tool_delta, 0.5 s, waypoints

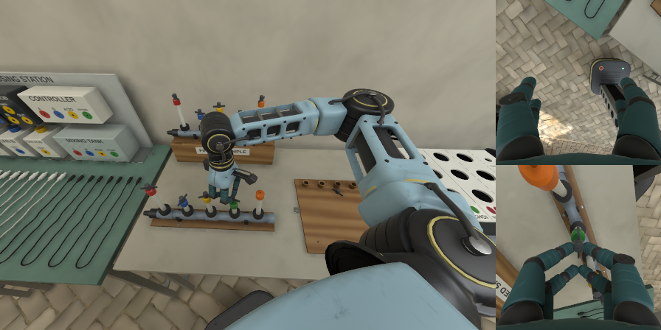R -63 427 280, -1 100 0, -40 0 -92, 9, tips 19 -12 130, 19 13 131, -19 7 129, -19 -7 129. L -462 321 -24, 0 100 0, 87 0 49, 112, tips 19 66 131, 19 -66 131, -19 -66 131, -19 66 131. Base. Head -29 47. Camera 1389, 0 73 68, 100 0 0

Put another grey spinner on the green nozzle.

R499499515500499500491t500506498i500492497m500499500r500501500 L500500500 B500500500 E500500
